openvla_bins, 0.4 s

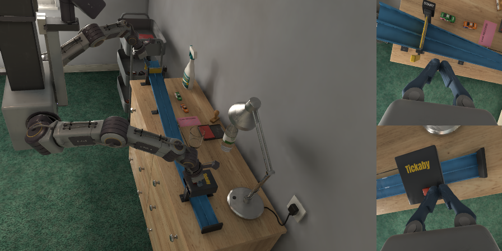R 45 227 1209, 24 63 74, 33 66 -67, 0. L -228 -349 1680, 33 59 74, 33 66 -68, 0. Base. Camera 1912, 16 -74 -65

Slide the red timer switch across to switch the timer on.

128 133 134 129 129 127 0 128 128 128 129 129 128 0 128 128 128
